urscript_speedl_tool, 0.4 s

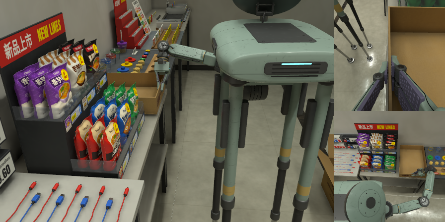R -54 683 1613, -10 71 -70, -99 0 13, 4. Base. Camera 1568, -1 46 89, 100 3 0

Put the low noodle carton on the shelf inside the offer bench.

speedl(in_tool([0.019, -0.201, -0.015, -0.02, 0.01, -0.03]), a=5)
rq_move(255)
set_base([0.000, 0.000, 0.000])
